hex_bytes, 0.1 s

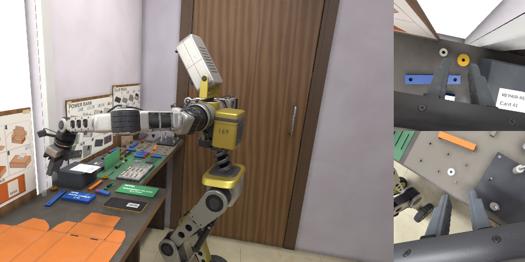R -121 390 1675, -37 90 -24, -54 0 84, 25. L -538 420 948, -39 92 8, 20 0 98, 27. Base. Camera 515, 2 23 97, 100 -7 0

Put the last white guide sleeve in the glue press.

800800800800800800C6181779587180C8247FBC16800800800
